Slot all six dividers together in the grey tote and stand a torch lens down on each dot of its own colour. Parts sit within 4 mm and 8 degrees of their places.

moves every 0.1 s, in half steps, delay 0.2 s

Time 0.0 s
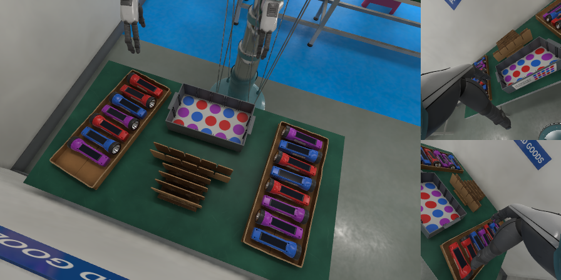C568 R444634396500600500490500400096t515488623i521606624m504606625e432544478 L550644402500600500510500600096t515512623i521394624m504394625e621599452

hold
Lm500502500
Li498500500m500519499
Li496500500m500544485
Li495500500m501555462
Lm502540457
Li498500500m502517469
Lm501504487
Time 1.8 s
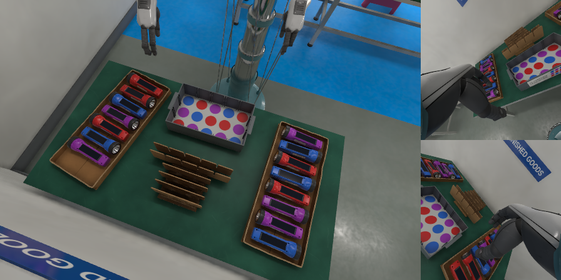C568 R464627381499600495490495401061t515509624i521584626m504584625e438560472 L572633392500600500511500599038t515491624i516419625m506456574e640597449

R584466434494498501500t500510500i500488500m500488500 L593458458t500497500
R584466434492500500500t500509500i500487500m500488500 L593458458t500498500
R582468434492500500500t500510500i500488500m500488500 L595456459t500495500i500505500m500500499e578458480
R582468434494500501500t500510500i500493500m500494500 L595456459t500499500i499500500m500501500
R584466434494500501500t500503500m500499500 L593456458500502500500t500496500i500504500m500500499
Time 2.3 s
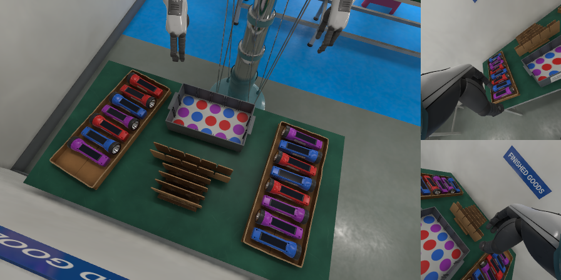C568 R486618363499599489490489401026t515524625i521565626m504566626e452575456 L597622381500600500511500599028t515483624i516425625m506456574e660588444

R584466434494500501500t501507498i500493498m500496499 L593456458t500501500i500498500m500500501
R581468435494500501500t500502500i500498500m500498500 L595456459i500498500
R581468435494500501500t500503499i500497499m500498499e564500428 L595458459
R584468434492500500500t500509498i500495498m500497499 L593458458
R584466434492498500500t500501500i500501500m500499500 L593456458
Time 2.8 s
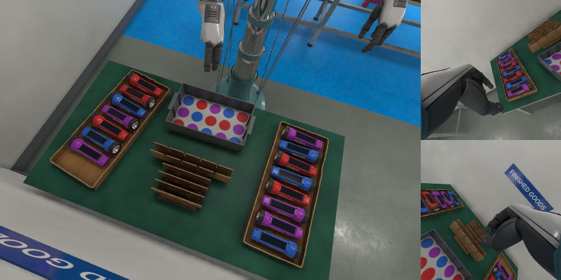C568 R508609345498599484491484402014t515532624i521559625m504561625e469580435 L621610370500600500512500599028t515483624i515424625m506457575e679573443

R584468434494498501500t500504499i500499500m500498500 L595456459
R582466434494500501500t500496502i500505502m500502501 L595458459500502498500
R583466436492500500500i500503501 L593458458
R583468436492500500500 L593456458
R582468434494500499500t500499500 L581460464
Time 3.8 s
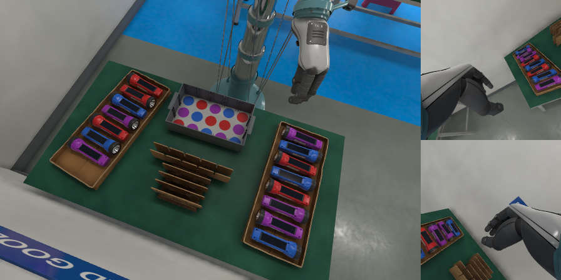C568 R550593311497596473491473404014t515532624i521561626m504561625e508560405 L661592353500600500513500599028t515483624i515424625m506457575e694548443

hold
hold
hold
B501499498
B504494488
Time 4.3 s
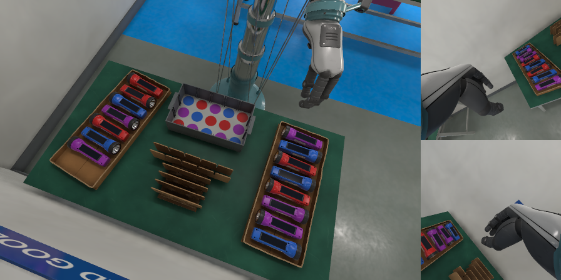C568 R551592310497596473491473404014t515532624i521561626m504561625e510557404 L660592353500600500513500599028t515483624i515424625m506457575e694548443

B510486472
B515478456
B519473445
B520471441
B518473446
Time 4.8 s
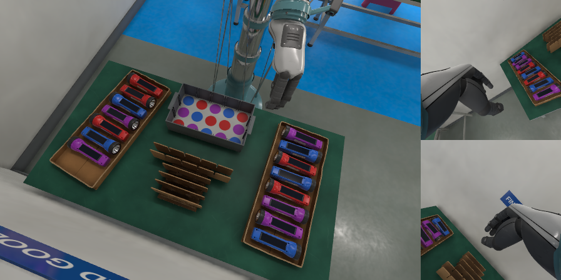C568 R522592307494596473479473406014t515532624i521561626m504561625e492558407 L636592337500600500525500597028t515483624i515424625m506457575e680548422

B514478457
B509487473
hold
hold
hold
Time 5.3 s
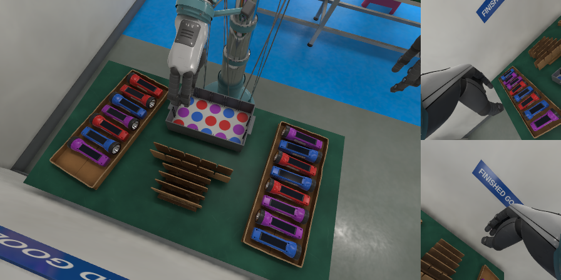C568 R488592309491596474467473410014t515532624i521561626m504561625e473558412 L604591323501600500539499592028t515483624i515424625m506457575e661548401

hold
hold
hold
hold
hold
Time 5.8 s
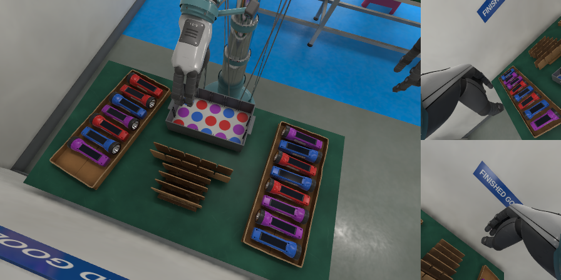C568 R489592309491596474467473410014t515532624i521561626m504561625e474558412 L606592323500600500538500592028t515483624i515424625m506457575e662548402

hold
hold
hold
R500502500 L500502500
R502508500e504512501 L502508500e500508500
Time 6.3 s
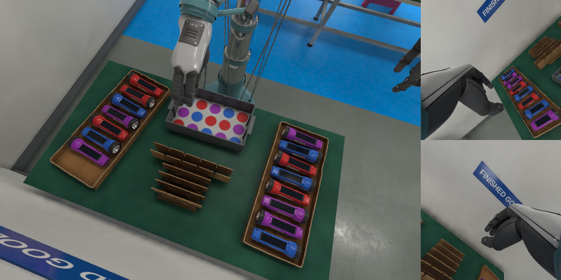C568 R490592309491596474467473410014t515532624i521561626m504561625e474558412 L606592323500600500538500592028t515483624i515424625m506457575e662548402

R502516500e508524502 L500516500e500516500
R500524500e508534502 L500524500e500522498
R498530500e508538502 L500530500e500528500
R500538500e508544502 L500536500e500536500
R502542500e508548502 L500542500e500540500
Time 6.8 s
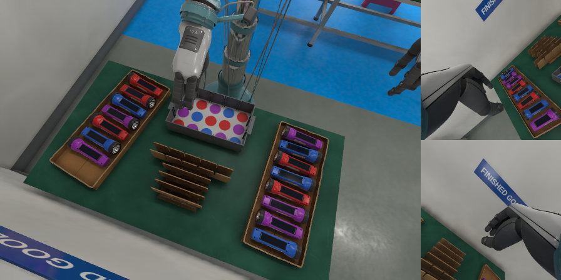C568 R490597310491596475467473410014t515532624i521561626m504561625e475564412 L607597323500600500538500592028t515483624i515424625m506457575e662553402

R500550500e508550502 L500550500e500542500
R500550500e506548501 L500550500e500542500
R498546500e506548501 L500546500e500542500
R500542500e504546501 L500542500e500540498
R500540500e502546500 L500540500e500538498
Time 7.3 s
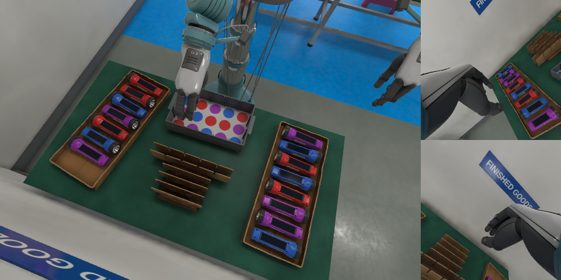C568 R490609309491596474467473410014t515532624i521561626m504561625e477577413 L607609323500600500538500592028t515483624i515424625m506457575e662564402

R500542500e502546500 L500540500e500538498
R500540500e502546498 L500538500e500538498
R502540500e502546498 L500540500e500538498
R502540500e502546498 L500542500e500538498
R500542500e502546498 L500544500e500538498
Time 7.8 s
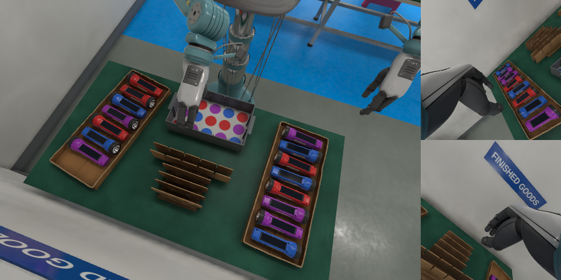C568 R490620310491596475467473410014t515532624i521561626m504561625e478589413 L606620323500600500538500592028t515483624i515424625m506457575e662574401

R498542498e502546498 L500542500e500538498
R500542500e502548498 L500540500e500538498
R500540500e502548498 L500540500e500538498
R500542500e502548498 L500542500e500538498
R500544500e500548498 L500542500e500538498
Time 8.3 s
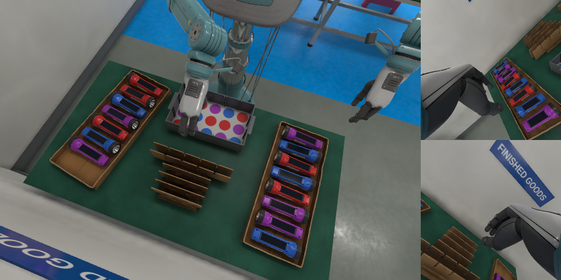C568 R490631309491596474467473410014t515532624i521561626m504561625e478602413 L607631323500600500538500592028t515483624i515424625m506457575e663585401

R500544500e500548498 L500542500e501536496
R498542500e500548498 L500542500e501534496
R500544500e502548498 L500544500e501536496
R500542500e502548498 L500542500e500536498
R500540500e500548498 L500540500e501534496
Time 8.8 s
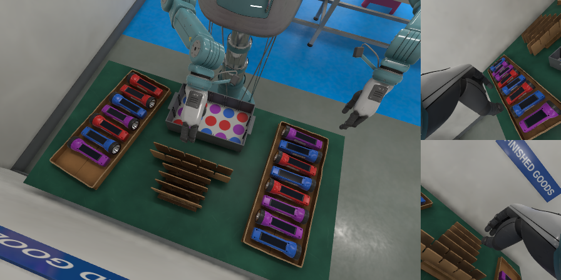C568 R490643309491596474467473410014t515532624i521561626m504561625e478615412 L606643323500600500538500592028t515483624i515424625m506457575e663594401

R500538500e500548498 L500538500e503532497
R500540500e500548498 L500538500e503532497
R500540500e500548498 L500542500e501534496
R500540500e500548498 L500540500e501532496
R500540500e501548496 L500540500e501532496
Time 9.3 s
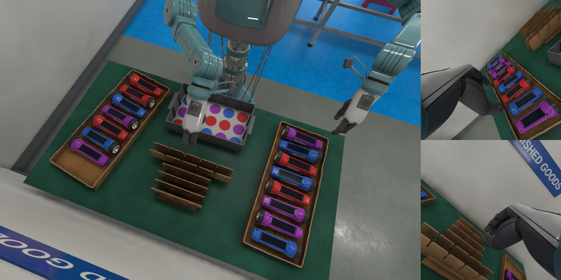C568 R490654309491596474467473410014t515532624i521561626m504561625e479627412 L606653323500600500538500592028t515483624i515424625m506457575e664603400

R500542500e501550496 L500542500e501532496
R500542500e501550496 L500542500e501534496
R500542500e503550497 L500542500e501536496
R502540500e503550497 L500538500e500538498
R500542500e503550497 L500540500e500542498
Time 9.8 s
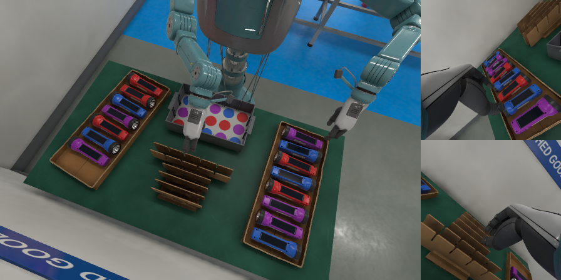C568 R490664309491596474467473410014t515532624i521561626m504561625e479641412 L606664323500600500538500592028t515483624i515424625m506457575e664612400

R500540500e503550497 L500542500e498546500
R500540500e503550497 L500540500e498550500
R500538500e505550497 L500538500e498556502
R500536500e505550497 L500536500e495558503
R500530500e505548495 L502532500e495556503
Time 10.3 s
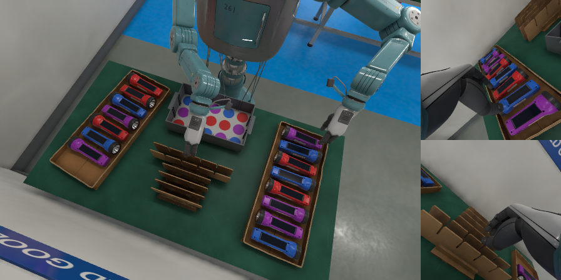C568 R490675309491596474467473410014t515532624i521561626m504561625e479654411 L606675323500600500538500592028t515483624i515424625m506457575e664625400

R500524500e505542495 L500524500e498550502
R500516500e507530497 L500516500e496538501
Re506514499 L500506500e498522502
hold
hold
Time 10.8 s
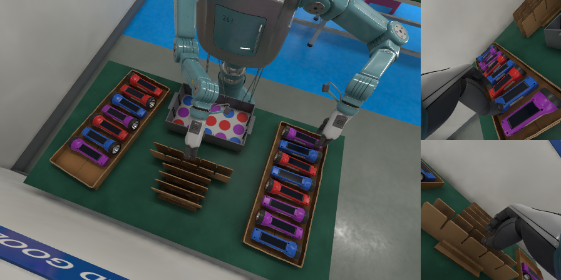C568 R490680309491596474467473410014t515532624i521561626m504561625e481663410 L606680323500600500538500592028t515483624i515424625m506457575e663636401

hold
R500502500
hold
R500504502 L500504500
R498516502e489504504 L495520497
R495530503e478504506 L489536494
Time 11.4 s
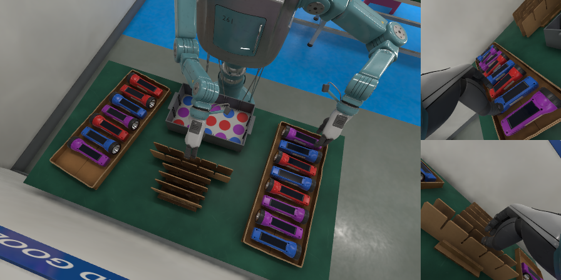C568 R490680310491596474467473410014t515532624i521561626m504561625e481663410 L606680323500600500538500592028t515483624i515424625m506457575e663636401

R493538503500502500500e474504507 L489542496500502500500
R493540503e474504505 L494540499
R496538501e475502503 L498526500
R498532500e479498502 L500510500
R500520500e487498501
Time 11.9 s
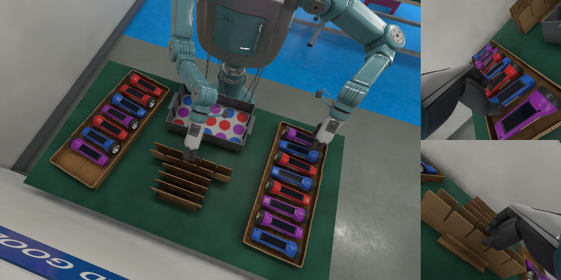C568 R489689310490596474466473410014t515532624i521561626m504561625e475664412 L605689322500600500539500592028t515483624i515424625m506457575e662638400

hold
R500502500
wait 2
Rt500505500i500494500m500495500
hold
Rt500505500i500494500m500494500
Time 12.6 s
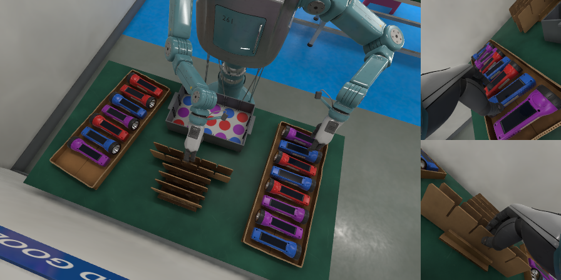C568 R488692310490596474466473410013t515533624i521561626m504561625e473664412 L605689322500600500539500592028t515483624i515424625m506457575e662638400

Rt500505500i500494500m500494500
Rt500504500i500495500m500494500
Rt500501500i500497499m500499500
Rt500507497i499494497m500498498
Rt501514494i499492496m500497497
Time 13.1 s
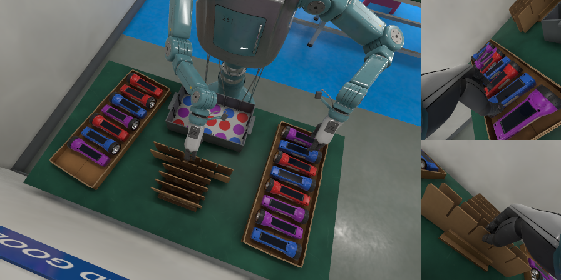C568 R488692310490596474466473410000t515538625i521553627m504553626e473664412 L605689322500600500539500592028t515483624i515424625m506457575e662638400

Rt502519493i499492496m500496497
Rt502518493i500493496
Rt502517494i500493496m500498499
R500500500i499494496
hold
R500498500e492496498
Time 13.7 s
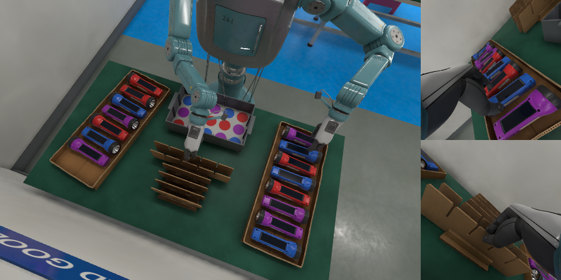C568 R488692310490596475466473410000t515537624i522550625m504551624e473664412 L605689322500600500539500592028t515483624i515424625m506457575e662638400

R500486500502500500500i500491496m501496498e483486492
R500462498504500499500e479474481
R500436498509500496500e474456470
R498414498513500495500e468436460
R502410509513500495500e475440466
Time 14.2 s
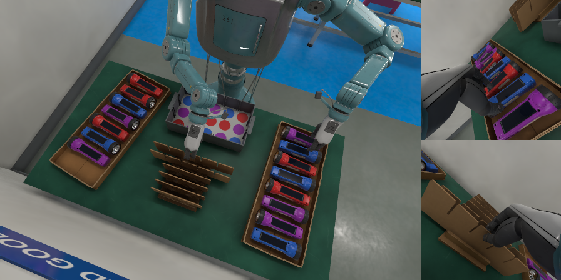C568 R489687310491597477466475409000t516540624i522553625m504553625e469659408 L605689322500600500539500592028t515483624i515424625m506457575e662638400

R512418531513500495500
R523442556511498496500
R531472576
R536496589
R537504594
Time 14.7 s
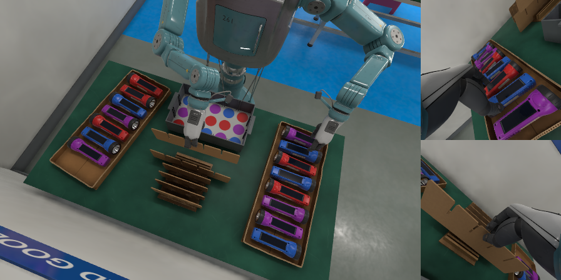C568 R492667319495599487466486407000t516540624i522552625m505553625e465653405 L605689322500600500539500592028t515483624i515424625m506457575e662638400

R537504594500498500500e492536529
R537504594
R533504583
R527504565
R518502541502498500500
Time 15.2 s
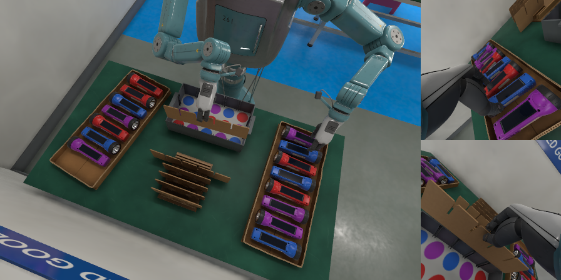C568 R502668343495599486467485407000t516540624i522552625m505553625e463662412 L605689322500600500539500592028t515483624i515424625m506457575e662638400

R506502518
hold
hold
hold
R502504500502502500500
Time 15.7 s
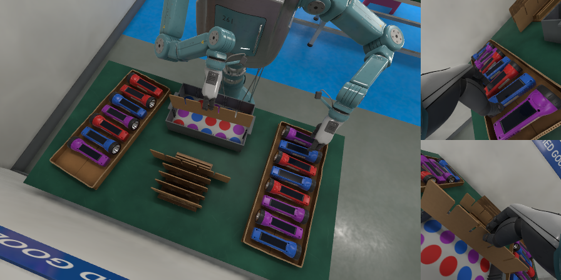C568 R504668350495599487468486406000t516540624i522552625m505553625e464664414 L605689322500600500539500592028t515483624i515424625m506457575e662638400

R502510502501502504500
R502516502501502506500
R501518504500502508500
R500516502501502506500
R500514500
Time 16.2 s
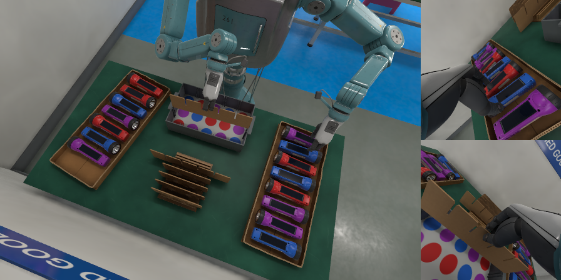C568 R505671351491599488467485407000t516540624i522552625m505553625e465664414 L605689322500600500539500592028t515483624i515424625m506457575e662638400

R500516500
R500522500
R500528500
R500532500
R500528502
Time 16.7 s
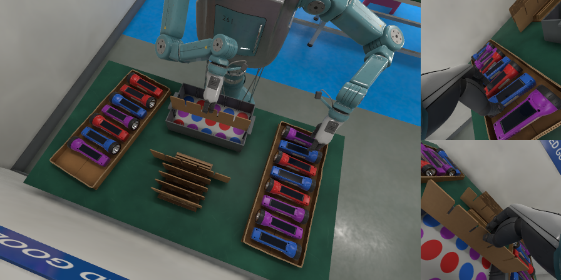C568 R505676351490599488467485407000t516540624i522552625m505553625e464666416 L605689322500600500539500592028t515483624i515424625m506457575e662638400

hold
hold
hold
R500510500
R500526500
R500540500
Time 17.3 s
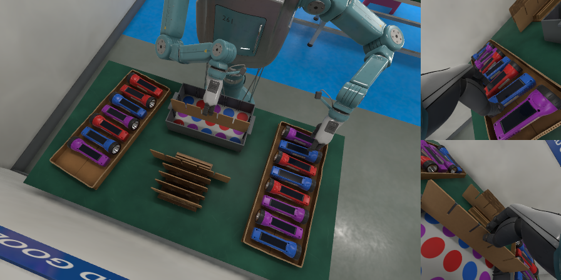C568 R505680351490599488467485407000t516540624i522552625m505553625e464668418 L605689322500600500539500592028t515483624i515424625m506457575e662638400

R500546498
R500546498
R500542500
R500530502
R500514500
